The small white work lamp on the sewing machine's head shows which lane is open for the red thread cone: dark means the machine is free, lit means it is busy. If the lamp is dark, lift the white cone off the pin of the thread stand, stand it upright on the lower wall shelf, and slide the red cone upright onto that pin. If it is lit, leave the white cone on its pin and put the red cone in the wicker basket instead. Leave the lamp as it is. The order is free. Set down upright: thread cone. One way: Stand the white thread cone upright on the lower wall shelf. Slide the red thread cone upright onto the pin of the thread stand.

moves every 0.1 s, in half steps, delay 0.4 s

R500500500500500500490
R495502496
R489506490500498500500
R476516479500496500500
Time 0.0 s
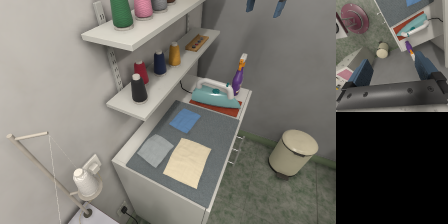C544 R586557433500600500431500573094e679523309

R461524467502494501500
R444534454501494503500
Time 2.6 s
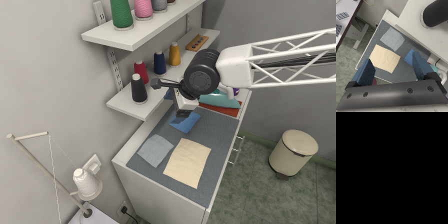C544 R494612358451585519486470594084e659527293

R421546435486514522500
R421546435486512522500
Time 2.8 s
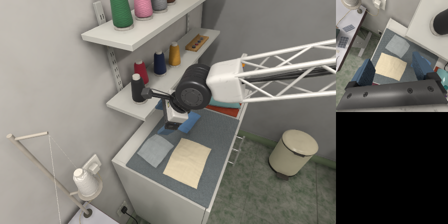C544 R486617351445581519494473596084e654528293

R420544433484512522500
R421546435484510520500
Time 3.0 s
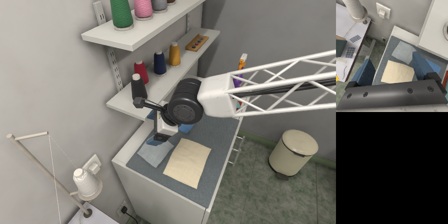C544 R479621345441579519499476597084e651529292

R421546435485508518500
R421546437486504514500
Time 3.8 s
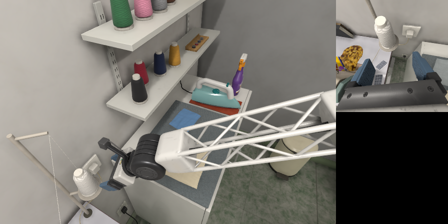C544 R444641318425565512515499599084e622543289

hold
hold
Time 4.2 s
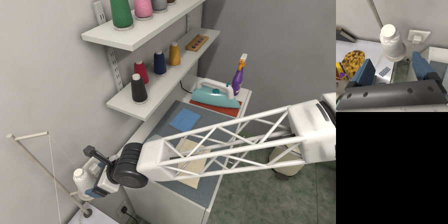C544 R435644317424564512515500599084e614548289

R490502503
R476504506
R461508509
R447508513
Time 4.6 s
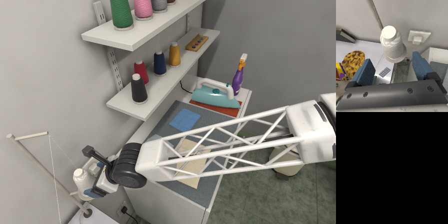C544 R435644317424564512515500599084e614548289

R440510512
R440510512
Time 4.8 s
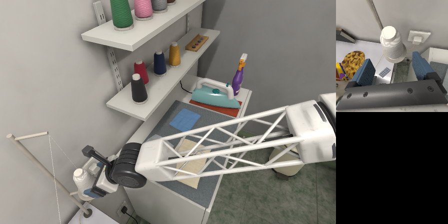C544 R433644317424564512515500599084e612549290

R454506509
R470506506
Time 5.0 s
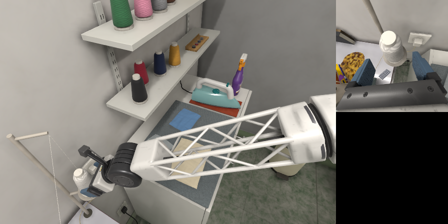C544 R429645318424564512515500599084e607552291

R484502503
hold
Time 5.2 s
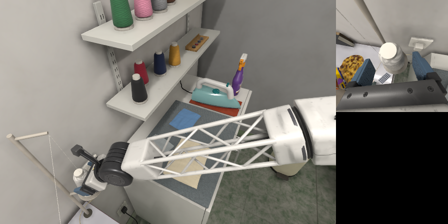C544 R424646319425565512515500599084e604554291

R500500500
R502500501500500500460
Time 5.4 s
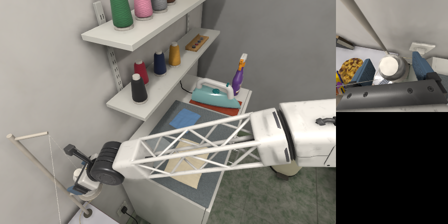C544 R418647320425565512515500599084e599558292

hold
hold
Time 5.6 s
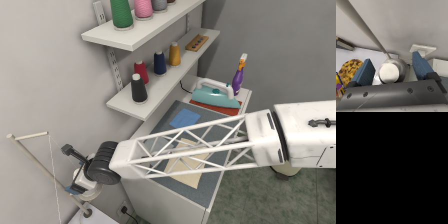C544 R416647321424564512515500599084e598559292

hold
hold
hold
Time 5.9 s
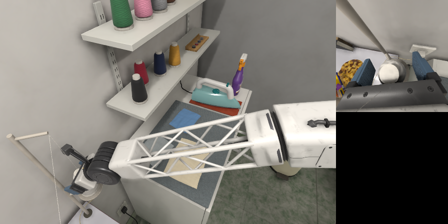C544 R416647321424564512515500599084e598559292

hold
hold
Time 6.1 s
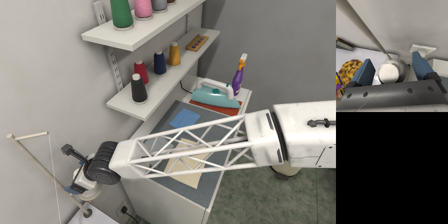C544 R416647321424564512515500599072e598559292

hold
R500500500500500500491
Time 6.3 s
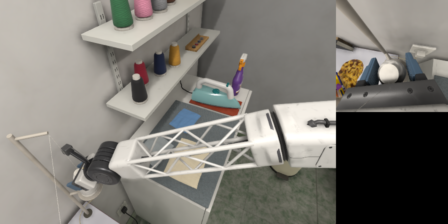C544 R416647321424564512515500599051e598559292

hold
hold
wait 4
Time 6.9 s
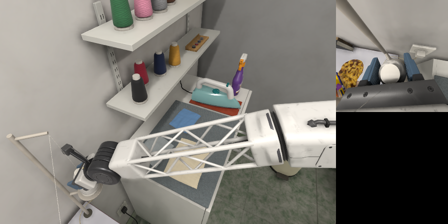C544 R416647321424564512515500599051e598559292

R500490500
R500478500
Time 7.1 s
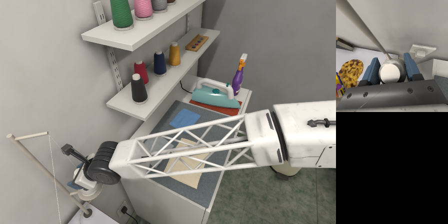C544 R416647321424564512515500599051e598559292

R500456500
R501442498
R501430498
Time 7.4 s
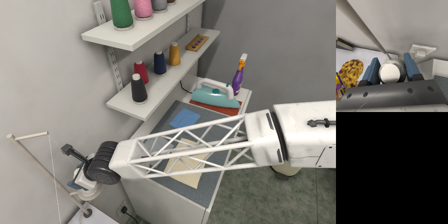C544 R416647321424565512515500599051e598559292

R500428500
R500428500
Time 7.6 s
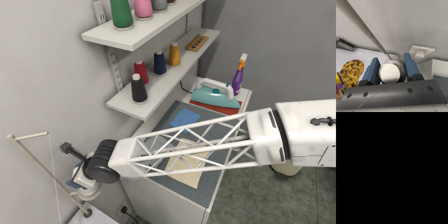C544 R416643321424564512515500599051e600558292

R500434500
R500452500
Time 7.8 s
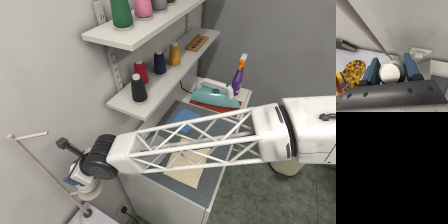C544 R416636321424564512515500599051e601556292

R500468500
R500486500
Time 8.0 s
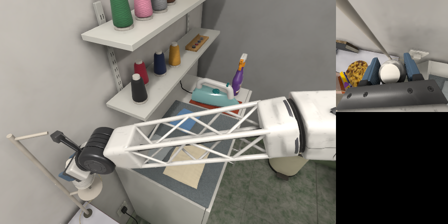C544 R416628321424564512515500599051e603554291

R500494500
hold
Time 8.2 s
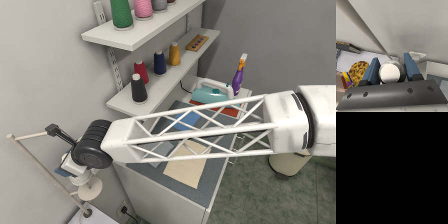C544 R416624321424564512515500599051e604554291

hold
R509498499
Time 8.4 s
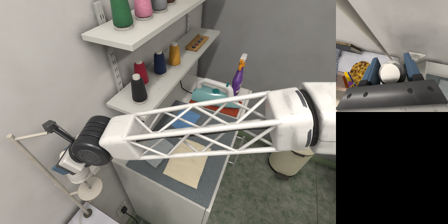C544 R417621321424564512515500599051e605553291

R522496497
R544490495
R564486493500502500500
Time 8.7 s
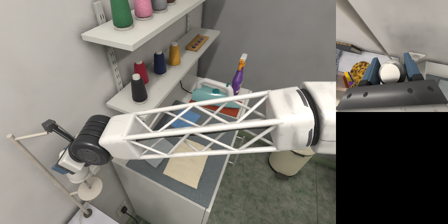C544 R416621321424564512515500599051e605553291

R584478496e576444491
R599480502500502500500
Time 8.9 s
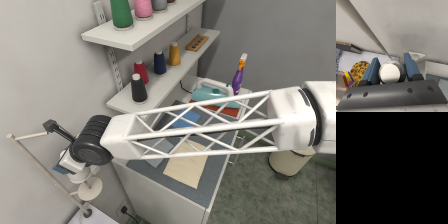C544 R419620320424564512515500599051e607551291

R607480515500504500500
R607478528
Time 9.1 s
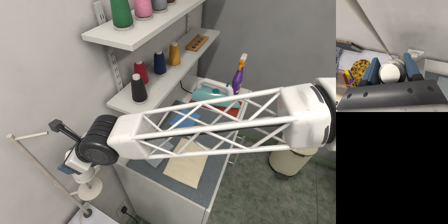C544 R425619320424564512516500599051e613547290

R601480543499506497500
R595482556499510497500
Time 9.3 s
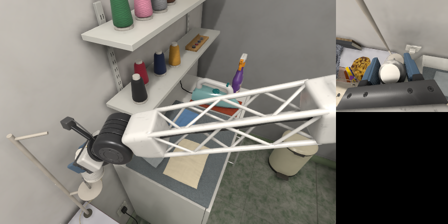C544 R435617320424564513516500599051e621541289

R588482568501510498500
R580484578500510500500
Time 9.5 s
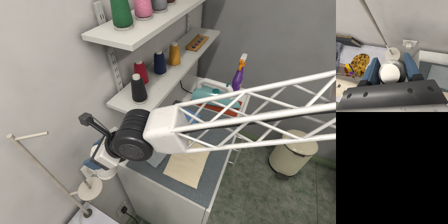C544 R447615323424563514518500598051e632536289

R571484585500512500500
R567486592501514498500
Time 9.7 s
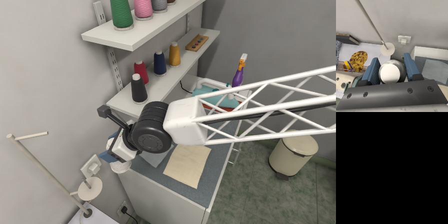C544 R457613328425564516521500598051e640532289

R563486595501514498500
R562490593500514500500
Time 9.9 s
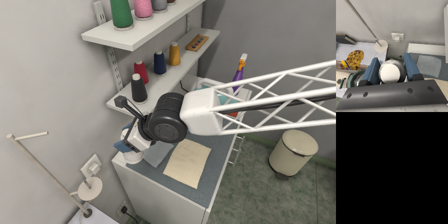C544 R466611336425564518524500597051e647530290

R561488595500514500500
R561488595500514500500
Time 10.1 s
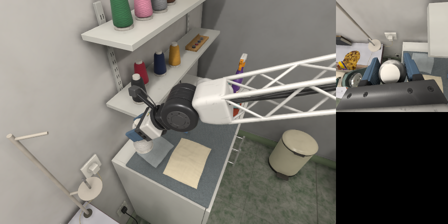C544 R473609346427564522529500596051e652529291

R563488595500514500500
R563486595500514500500
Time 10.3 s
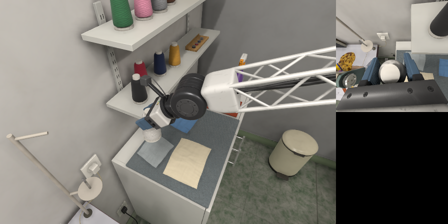C544 R479608356428564526533500594051e656528293

R561488595500514500500
R561488595501514498500
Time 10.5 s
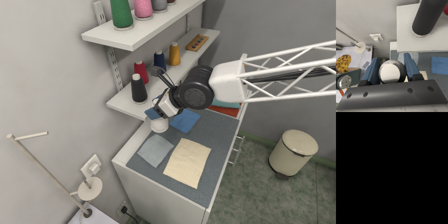C544 R486607366429564529538500592051e659527294

R561486595501514498500
R561484595500514500500
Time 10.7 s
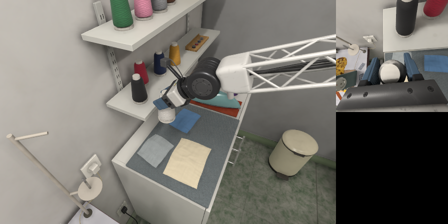C544 R493606376430564533543500590051e662526295

R561486595500516500500
R563488595502516501500
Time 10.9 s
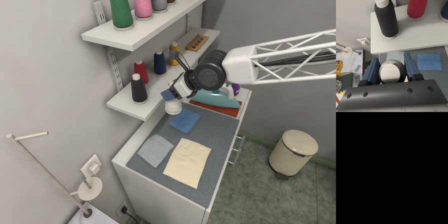C544 R499605386432564536547500588051e664526297

R564488593502514501500
R562488593500514500500
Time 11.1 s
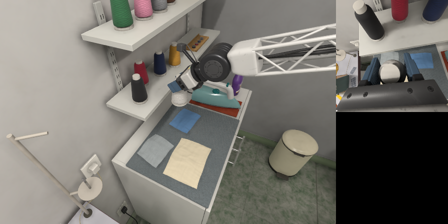C544 R506603396434565539551500586051e666525298

R561488595500514500500
R561488596500514500500
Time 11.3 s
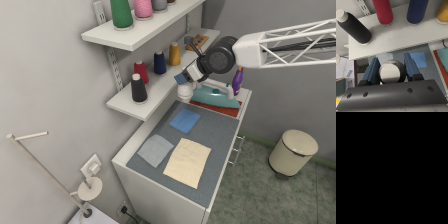C544 R512602406437564543556500583051e668525300

R556488597500514500500
R551488599500514500500
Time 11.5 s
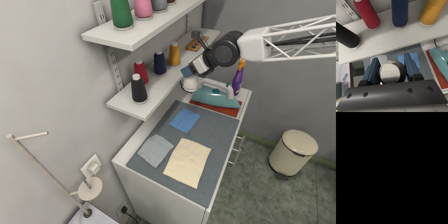C544 R519600416439564546560500580051e669525302

R541492604500514500500
R527494608501512498500
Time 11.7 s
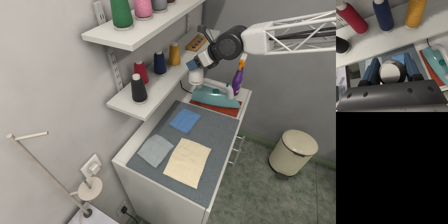C544 R525599426441564549564500577051e670526304

R511500604501510498500
R499500597502508501500
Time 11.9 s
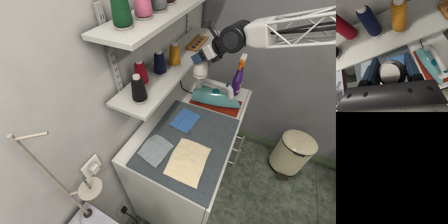C544 R531598437444564552568500573051e670526307

R486506593502506501500
R474508589500506500500
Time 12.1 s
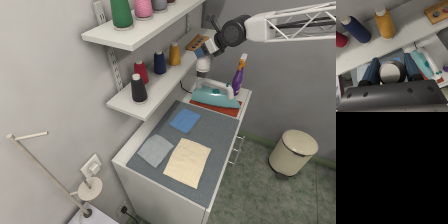C544 R534597448446565554571500570051e667528313

R466508583
R457508578
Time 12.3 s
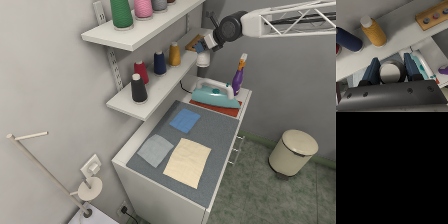C544 R534597459448564556573500568051e664530319

R454510568
R456510556502502501500
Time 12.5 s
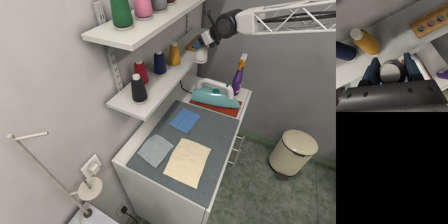C544 R532598466449564557574500567051e661532322

R467506539
R479504524
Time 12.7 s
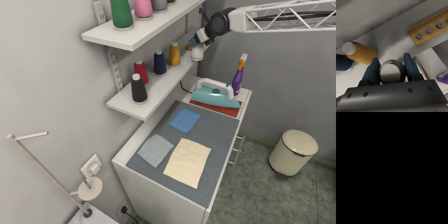C544 R527599477450565557575500566051e654537333

R490502511
R497500503
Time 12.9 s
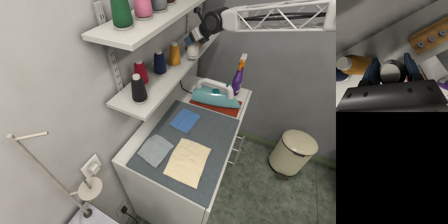C544 R522600483450565558575500566051e649541338

hold
hold
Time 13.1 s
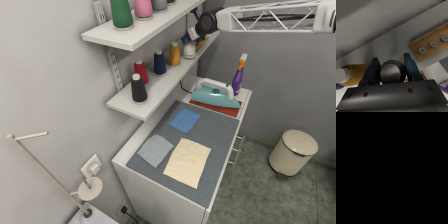C544 R520601485450564558576500566051e647542340

R500506500
R502512501
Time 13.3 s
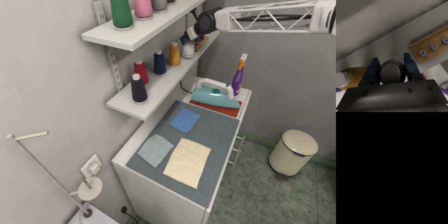C544 R519601486450564558575500566051e646544341

R502520501
R501524498
R501522498
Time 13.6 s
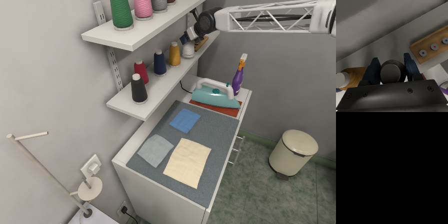C544 R519601486450564558575500566051e646544341

R500514500
hold
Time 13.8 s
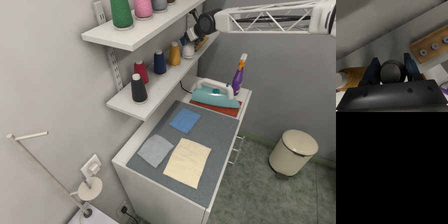C544 R520603486450564558575500566051e646544341

R500504500
hold
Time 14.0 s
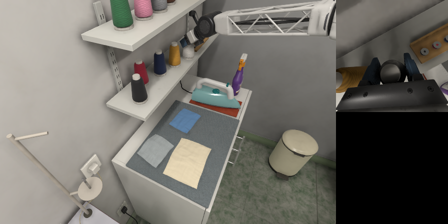C544 R520606486450564558575500566051e646544342

hold
R500506500498500499530
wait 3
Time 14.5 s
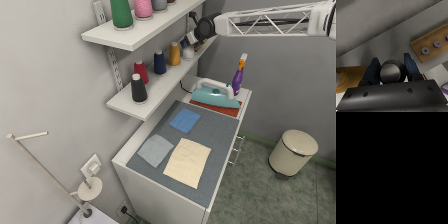C544 R520606486450564558575500566051e646544342

hold
hold
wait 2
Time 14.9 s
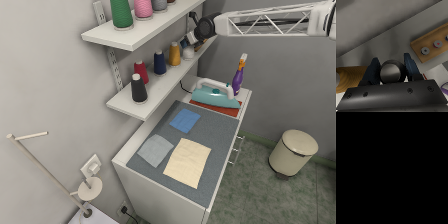C544 R520607486450564558575500566063e646544342

hold
hold
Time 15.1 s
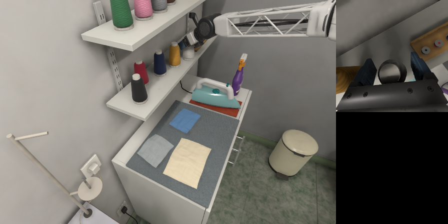C544 R520607486450564558575500566081e646544342

R506496494
R514494484
R527486465
R536484447502498501500
R538478424
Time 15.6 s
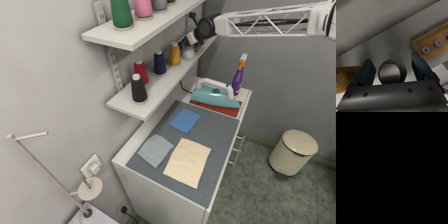C544 R520607486450565558575500566081e646544341

R532480405502496501503
R510478395501492503500
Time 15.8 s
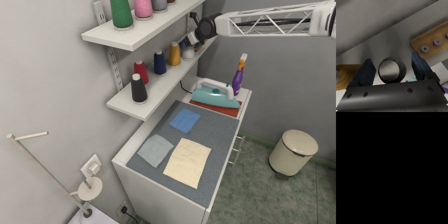C544 R522606484450564558575500566081e649542338

R487484395501490503500
R460488400501490503500
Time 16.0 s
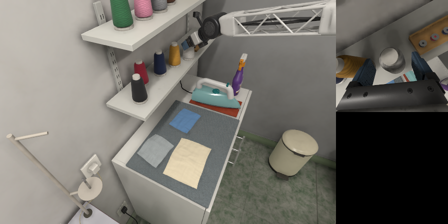C544 R526604478449564558575500566081e654537332

R439492405502488501500
R426498411500486500500
